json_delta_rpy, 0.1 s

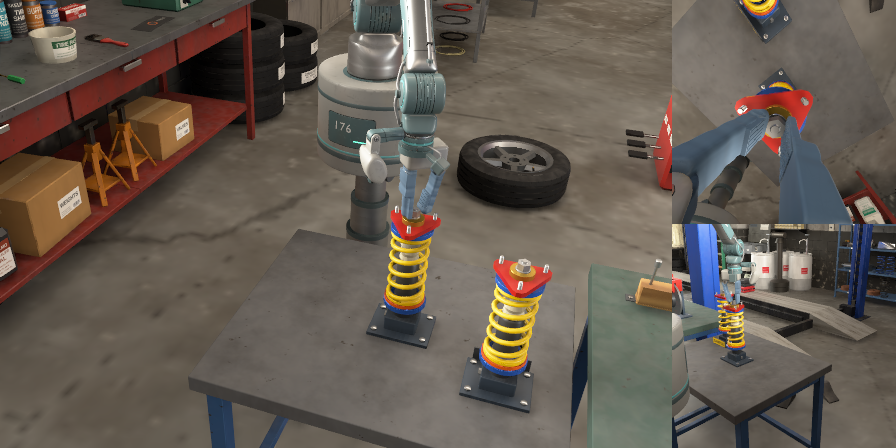R 560 342 314, 0 0 -100, 72 -69 0, 21. Base. Camera 1631 729 972, -76 -39 -53, -48 88 3

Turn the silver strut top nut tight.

{"arm": {"position": {"x": 1.1, "y": -1.1, "z": 0.1}, "rotation": {"roll": 0.0, "pitch": 0.0, "yaw": 0.5}, "grip": 0.44}}
